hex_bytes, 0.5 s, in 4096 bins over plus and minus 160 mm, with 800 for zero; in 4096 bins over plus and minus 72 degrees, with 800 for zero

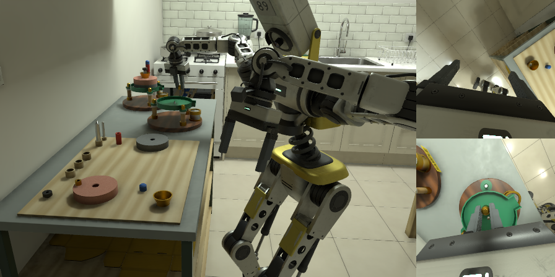R -130 393 1680, 11 97 23, 91 -1 -41, 18. L 80 322 706, -24 95 -19, -61 0 79, 110. Base. Camera 575, 1 37 93, 100 -2 0

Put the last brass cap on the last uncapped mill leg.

8DE8439D77CD7F38B4FFF800800800800800800000800800800
